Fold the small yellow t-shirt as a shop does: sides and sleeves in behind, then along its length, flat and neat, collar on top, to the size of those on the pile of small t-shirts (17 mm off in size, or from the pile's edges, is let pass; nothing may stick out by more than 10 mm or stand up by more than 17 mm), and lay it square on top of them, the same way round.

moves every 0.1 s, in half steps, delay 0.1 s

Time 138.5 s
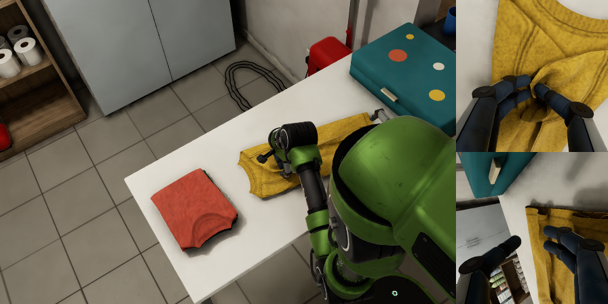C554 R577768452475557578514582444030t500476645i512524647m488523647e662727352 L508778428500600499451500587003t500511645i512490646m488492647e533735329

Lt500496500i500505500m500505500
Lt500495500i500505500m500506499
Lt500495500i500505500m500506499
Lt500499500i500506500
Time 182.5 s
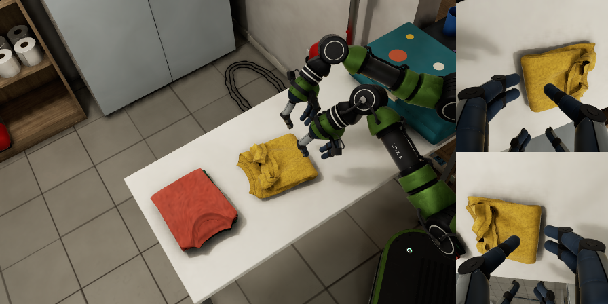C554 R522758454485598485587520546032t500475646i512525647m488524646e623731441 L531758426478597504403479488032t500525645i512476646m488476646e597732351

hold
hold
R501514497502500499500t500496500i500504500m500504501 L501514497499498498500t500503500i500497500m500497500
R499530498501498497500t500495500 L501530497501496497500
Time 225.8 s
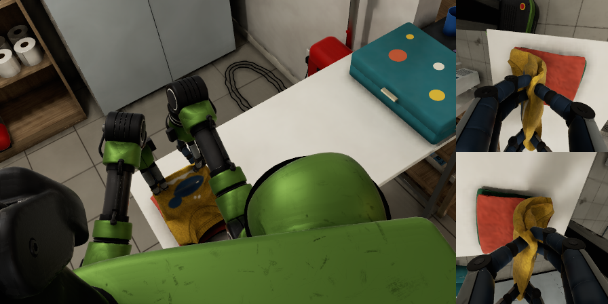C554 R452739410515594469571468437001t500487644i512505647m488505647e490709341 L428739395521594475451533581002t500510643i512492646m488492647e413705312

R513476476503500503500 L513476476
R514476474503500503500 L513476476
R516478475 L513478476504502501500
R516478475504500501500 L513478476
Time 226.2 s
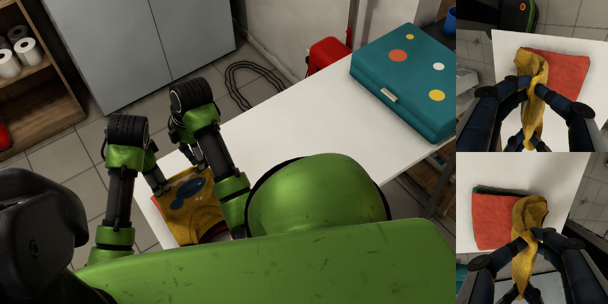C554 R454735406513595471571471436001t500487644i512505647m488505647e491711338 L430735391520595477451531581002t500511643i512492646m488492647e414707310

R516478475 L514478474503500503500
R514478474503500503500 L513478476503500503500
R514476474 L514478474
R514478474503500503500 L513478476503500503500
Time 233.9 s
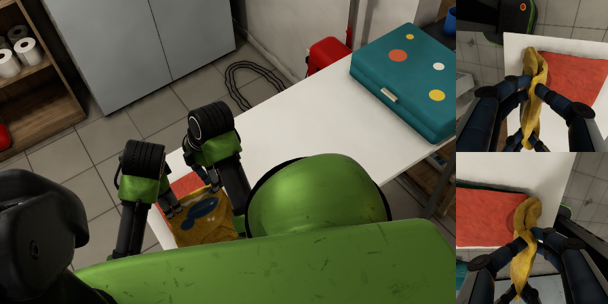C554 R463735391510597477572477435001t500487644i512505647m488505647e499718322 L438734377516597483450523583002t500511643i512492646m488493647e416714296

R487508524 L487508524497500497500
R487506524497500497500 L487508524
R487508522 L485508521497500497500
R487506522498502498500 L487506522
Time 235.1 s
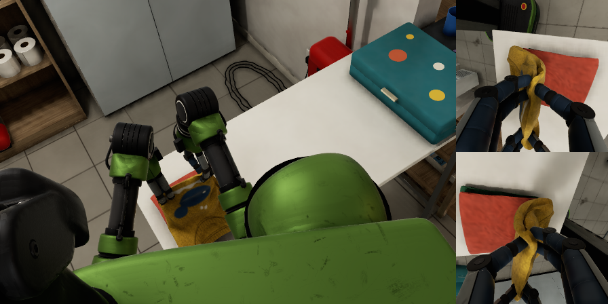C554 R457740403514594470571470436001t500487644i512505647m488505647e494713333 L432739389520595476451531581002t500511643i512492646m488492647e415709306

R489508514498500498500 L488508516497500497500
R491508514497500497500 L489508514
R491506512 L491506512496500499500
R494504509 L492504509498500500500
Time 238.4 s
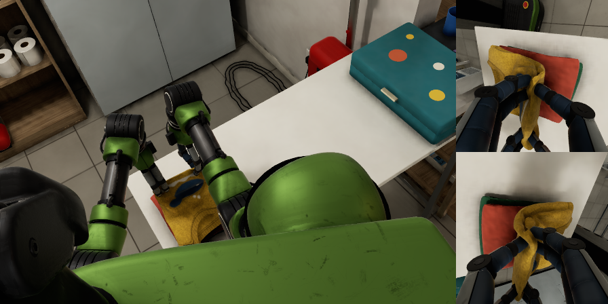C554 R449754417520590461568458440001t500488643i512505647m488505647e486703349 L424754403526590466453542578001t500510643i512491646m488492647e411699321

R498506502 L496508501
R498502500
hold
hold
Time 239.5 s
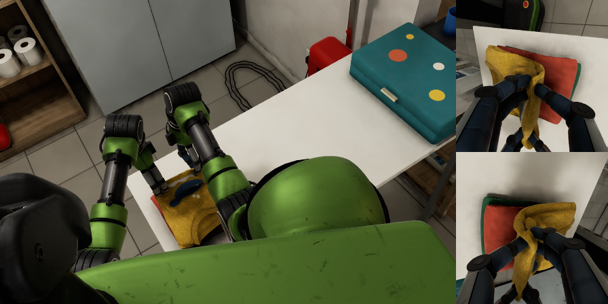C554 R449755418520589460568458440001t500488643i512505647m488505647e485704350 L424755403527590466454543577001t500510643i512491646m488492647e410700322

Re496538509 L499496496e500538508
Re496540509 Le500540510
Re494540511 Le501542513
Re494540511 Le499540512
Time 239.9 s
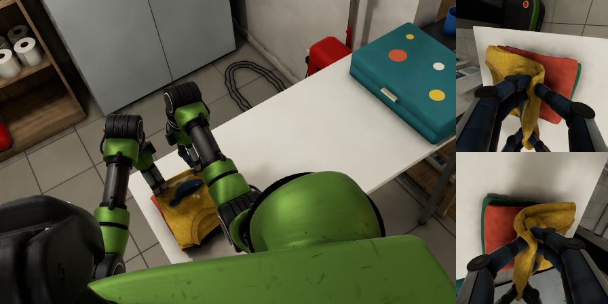C554 R449755418520589460568458440001t500488643i512505647m488505647e485710351 L424755403527590466454543577001t500510643i512491646m488492647e410707322

Re493540513 Le499538514
Re493536513 L500498498498500500500e501534515
Re494532511 L500500498e501530515
R501500496e494526511 Le499524512
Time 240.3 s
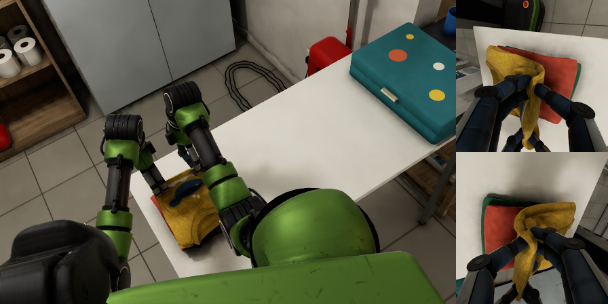C554 R449755418520589460568458440001t500488643i512505647m488505647e484718352 L424755403527590466454543577001t500510643i512491646m488492647e411714324

Re496518509 L498500498e500520508
Le499512506
hold
hold
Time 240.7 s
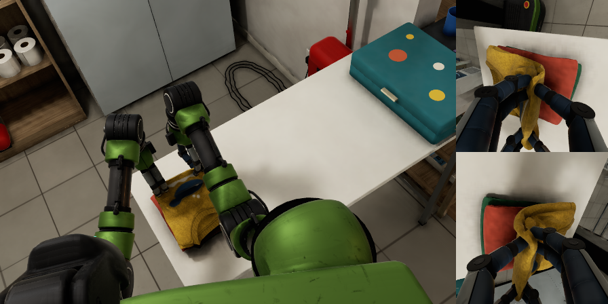C554 R449755418520589460568458440001t500488643i512505647m488505647e484722353 L424755403527590465454544577001t500510643i512491646m488492647e411718325

hold
hold
R498502500 L498502498
R498504502498500498500 L498504500
R495506503 L496508501498500500500
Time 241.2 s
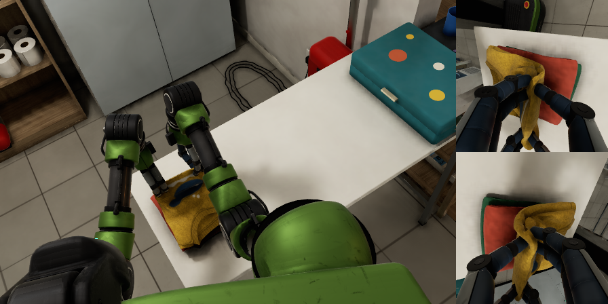C554 R449756418520589460568458440001t500488643i512505647m488505647e484722354 L424756403527590465454544577001t500510643i512491646m488492647e411718325

R495510503497500497500 L495510505497500497500
R495514505495500497500 L492512507495500497500
R495516505495500497500 L492514507495500497500
R492516507495500497500 L492516507495500497500
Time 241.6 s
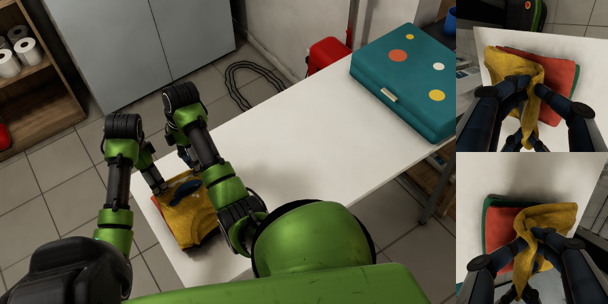C554 R448758419522588457567455442001t500488643i512505647m488505647e483721355 L423757404529588463454546576001t500510643i512491646m488492647e410717326

R492516507495500497500 L492516507495500495500
R492516507495500495500 L492516507495500495500
R492516507495500495500 L491518504495500495500
R492516507495500497500 L493518505495500497500
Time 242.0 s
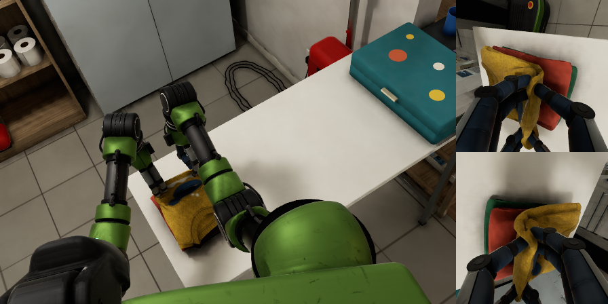C554 R447761420524586454566451443001t500488643i512505647m488505647e481718358 L422761406531586460455550574001t500510643i512491646m488492647e409715329

R492518507495500497500 L492518507495500497500
R492518507495500497500 L492516507493500496500
R494518507493500494500t500526486 L492516507493500494500
R494516507493500494500 L492516507493500494500
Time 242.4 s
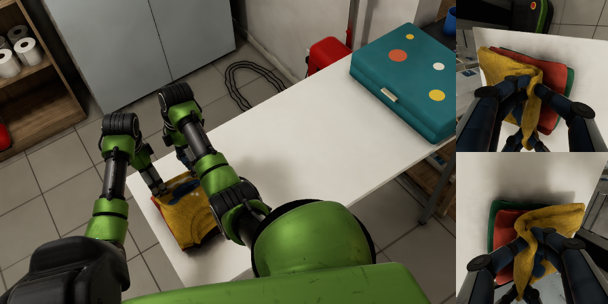C554 R445764422526583451565447445001t500488643i512505647m488505647e480715361 L421764407533584456457554572001t500510643i512491646m488492647e408711332

R492516507495500495500 L492518507495500495500
R493516505495500497500 L493516505495500497500
R495514503497500497500 L493514503495500497500
R497510503497500497500 L496510501
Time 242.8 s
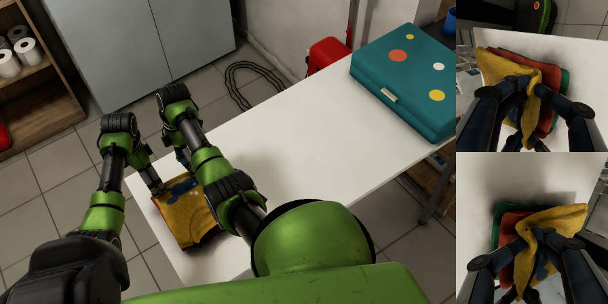C554 R444767423528580447563443448001t500488643i512506647m488505647e477709364 L420767409535581453458558570001t500510643i512491646m488492647e407706335

R498508500 L496508501
L498504500
R500504498 L498502498500500500500
hold
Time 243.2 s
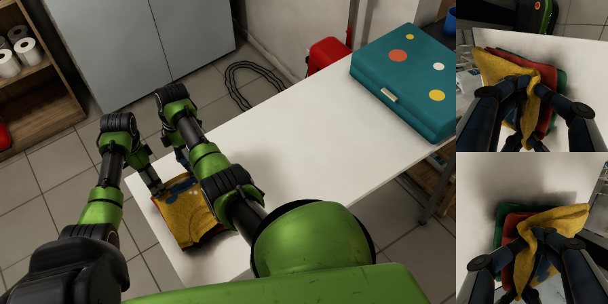C554 R444768424529579446563442448001t500488643i512506647m488505647e476706366 L419768409536580452459560569001t500510643i512491646m488492647e406703338

hold
hold
R500502498i500476486m500477487 L498500498t500476486m500525486
R500502500t500517492i500486492m500487492 L498500500t500484492i500513493m500515492
R498502500t500499499i500505498m500506498 L498500502t500503499i500496498m500496497
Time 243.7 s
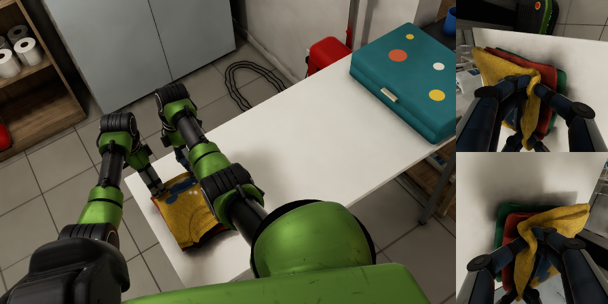C554 R444768424529579446563442448001t500488643i512506647m488505647e476706367 L419768409536580452459560569002t500510643i512491646m488492647e406703338

R498502502t500486502i500518499m500520500 L498500502t500516502i500484500m500483499
R498502502t500482503i500520500m500521500 L496500501t500519503i500482501m500481500
R498500502t500483502i500518500m500519500 L496500501t500517502i500485501m500483500
R498502500t500486502i500508500m500508500 L496502501t500512502i500493500m500493500
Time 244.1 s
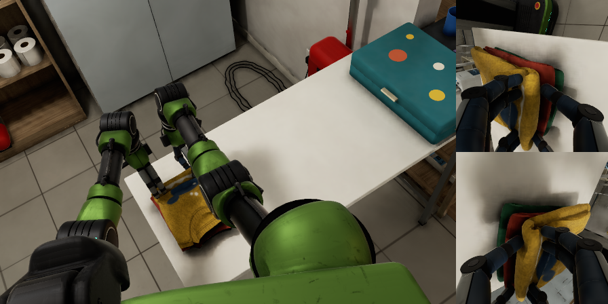C554 R443769425529579446563442448028t500479644i512524647m488524646e475704368 L418768410536580452459560569028t500522644i512476647m488476647e406702339

R498504500t500488502i500501500m500501500 L498504502t500509501i500498500m500499500
R498504502t500488502 L498500502t500500501
R498504502 L497498503t500497500
R498504502t500488502 L498500502
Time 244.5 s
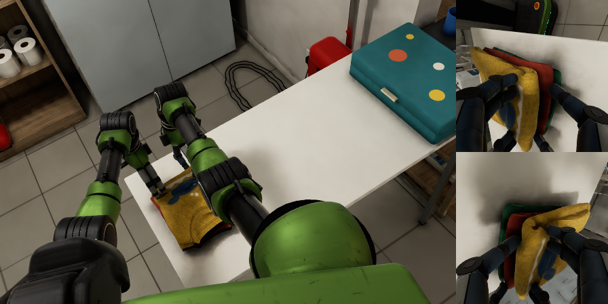C554 R443769426529579446563442448036t500475644i512527646m488527646e475702369 L418769411536580452459560569041t500531646i512473647m488473646e406699340

R498504500t500488502 L498500502
R498504500t500488502 L496500501
R498502500t500496501 L496498501
R495494503t500503500 L495492503502500500500
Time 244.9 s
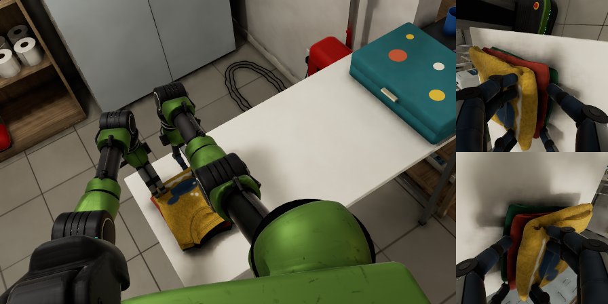C554 R442770426529579446563442448047t500463646i512527646m488527646e474701370 L417770412536580452459560569039t500528646i512472647m488473646e405697341

R495488505503500503500t500508499 L493488505504500501500
R492484507505500503500t500508499 L492484507505500503500
R494482509505500503500 L492484507505500503500
R494480509505500503500 L492482507505500503500
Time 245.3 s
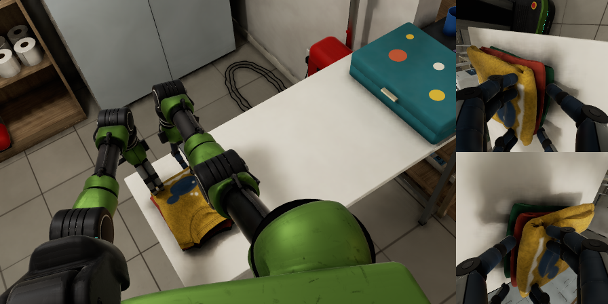C554 R441768428528580448564444447040t500470646i512527646m488527646e474699371 L416768414535581453458558570039t500528646i512472647m488473646e405695342

R494480507505500503500 L493480505505500503500
R495480503505500503500t500501500 L493478503
R498478500505500503500 L496478499505500503500
R498476498507500506500 L498478498507500506500
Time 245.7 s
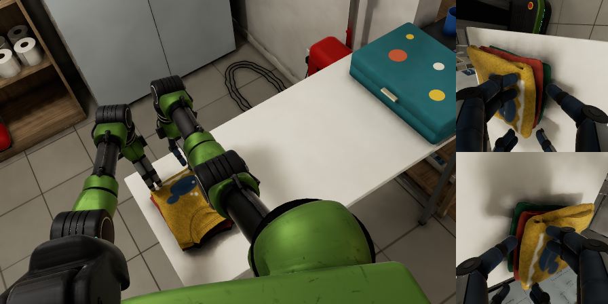C554 R440765430527583450565446446038t500471646i512527646m488527646e474699370 L415765416534583456457555571039t500528646i512472647m488473646e405697342

R501476496509500506500 L501476496509500506500
R501474494509500506500 L503474497509500506500
R501474494509500506500 L501472494511500506500
R501472494509500506500 L501472494511500506500
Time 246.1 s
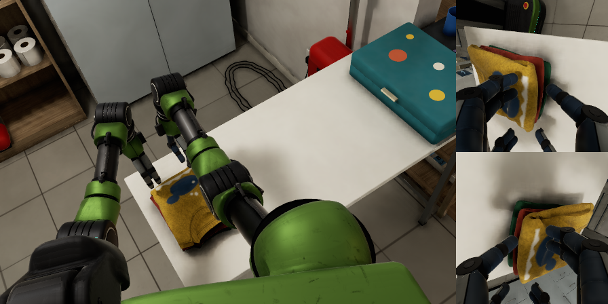C554 R440761430524586455566452443038t500472646i512527646m488527646e476705367 L415761416531586460455550574039t500528646i512472647m488473646e406702339

R501470496511500506500 L501472496511500506500
R501470496511500506500 L501470496509500506500
R501468496511500506500 L501468496509500506500
R501468496511500506500 L501466496511500506500
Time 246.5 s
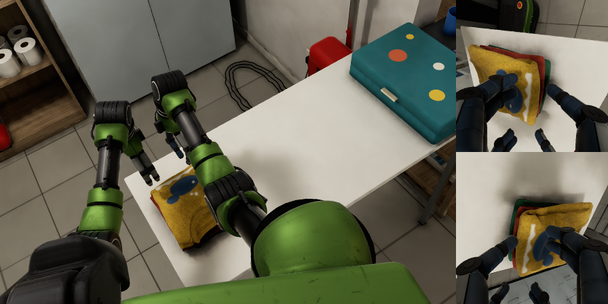C554 R440757430520589460568458440038t500472646i512527646m488527646e477710364 L415757416527590466453543577039t500528646i512472647m488473646e407707335

R501466496511500506500 L501466496510500508500
R501464496509500506500 L501466496510500508500
R501464496509500506500 L501466496509500506500
R501474496507500506500 L501474496507500504500
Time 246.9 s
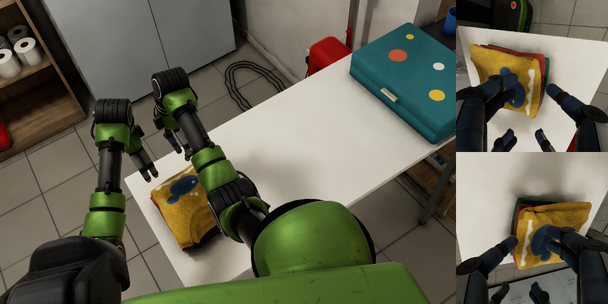C554 R440751430517593466570464438038t500472646i512527646m488527646e479713362 L415751416523593472452536580039t500528646i512472647m488473646e408710333

R501486496503500503500
hold
hold
hold
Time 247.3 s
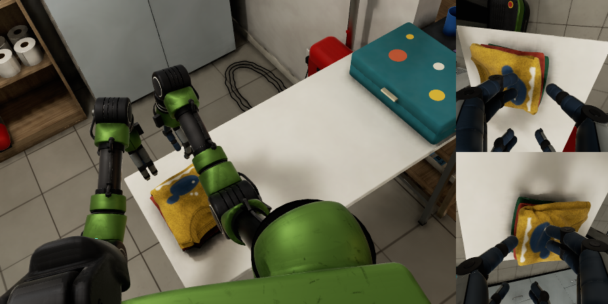C554 R440749430515594468570467437038t500472646i512527646m488527646e479714361 L415749416522594474451534580039t500528646i512472647m488473646e408711332

R507502487503500503500 L507502485503500503500
R515506479507500506500 L518506475507500506500
R520512472511500506500 L524510464511500506500
R523512470510500508500 L526510463510500508500
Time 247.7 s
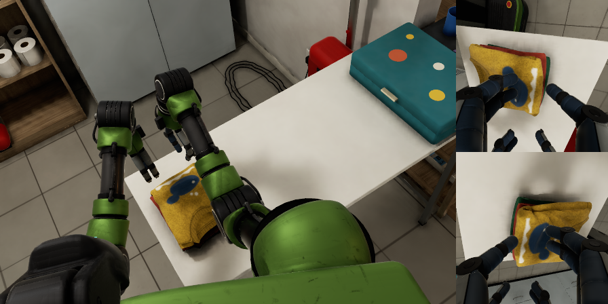C554 R441750428513595470571470436038t500472646i512527646m488527646e481717359 L417750414520595476451531581039t500528646i512472647m488473646e409714330

R521512470510500508500 L524510464510500508500
R520512472510500508500 L523512468510502508500
R518514473511500506500 L523512470513502507500
R518514475511500506500 L520512472513500507500
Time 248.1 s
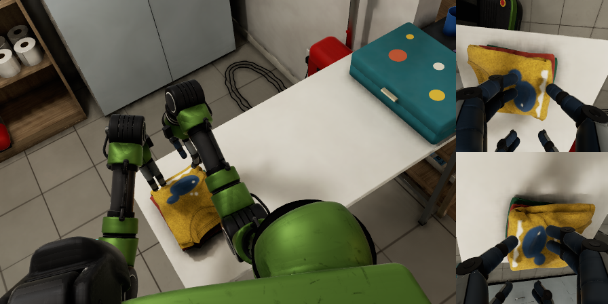C554 R445752424509597477572478434038t500472646i512527646m488527646e485724352 L421752408516597483450523583039t500528646i512472647m488473646e412721322

R516514475511500506500 L520512472511500506500
R515512477510500508500 L518514473511500506500
R515512479510500508500 L517514477511500506500
R512514482510500508500 L515514479510500508500
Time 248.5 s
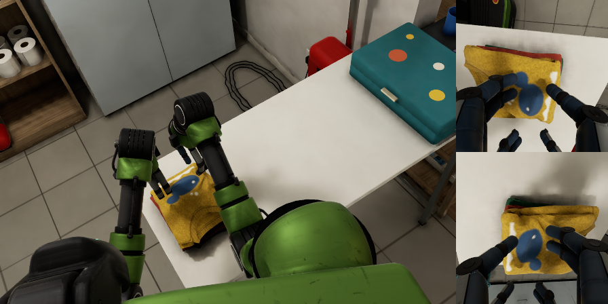C554 R447754420504598483573485433038t500472646i512527646m488527646e489730345 L424754404512599490449515585039t500528646i512472647m488473646e414726315

R512514484511500506500 L512514482512500509500
R509514488513500507500 L510514484512500509500
R506514489513500507500 L507514487513500507500
R504514491510500508500 L504514491511500506500
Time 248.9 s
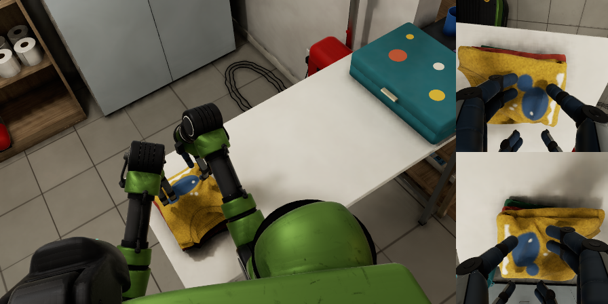C554 R449757418500600490573493432038t500472646i512527646m488527646e492734339 L426757401507600497448506585039t500528646i512472647m488473646e416730309

R501514494507500506500 L503514495
R500514498 L501516496
R500516498 L500516498
R500518498 L498518498
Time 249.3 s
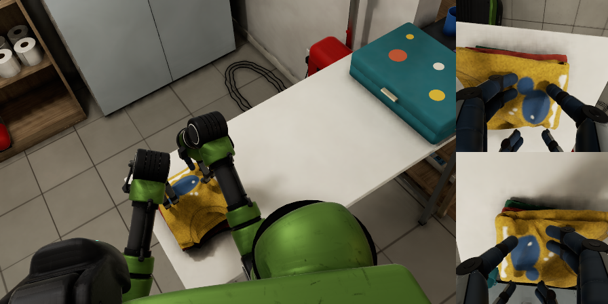C554 R450760417497600494574498432038t500472646i512527646m488527646e494737335 L427760401505600501448502586039t500528646i512472647m488473646e416732306

R498518498 L498516498
R498516498 L498516498
R498516498 L498516498
R500516498 L500516498
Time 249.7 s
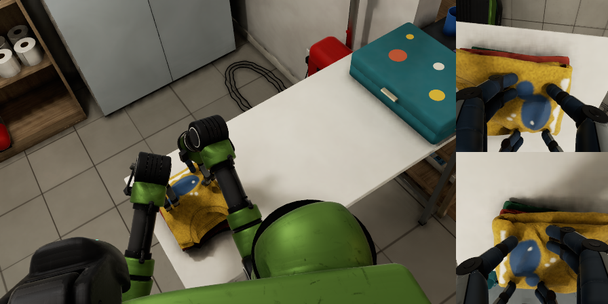C554 R450763417497600494574498432038t500472646i512527646m488527646e494737334 L427763401505600501448502586039t500528646i512472647m488473646e416733305

R500518498 L500518498
R500518498 L500518498
R500518498 L498518498
R500516498 L498518498
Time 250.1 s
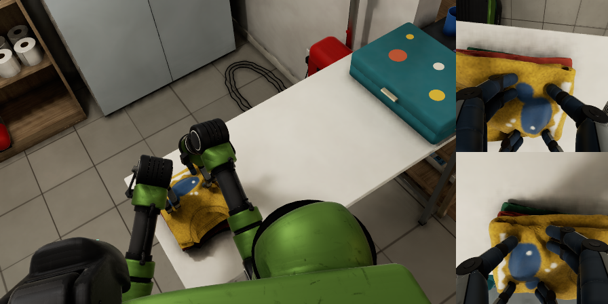C554 R450766417497600494574498432038t500472646i512527646m488527646e495738333 L427766401505600501448502586039t500528646i512472647m488473646e416733304

R500512498
hold
Li500501500
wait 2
Rm500500501
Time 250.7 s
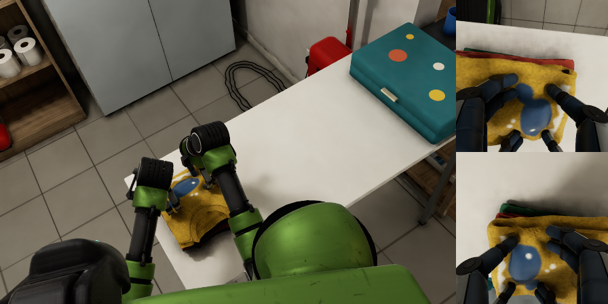C554 R450768417497600494574498432038t500472646i512527646m488527647e495738332 L427768401505600501448502586038t500528646i512473647m488473646e415734304

hold
R498494498e500494500 L499496496e500494498
R498482498e500480500 L499484496e500482498
R500464498e500464500 L500466498e500464500
R500448498e500452502 L500448498e500452502
R501434496e499446506 L500434498e501446504
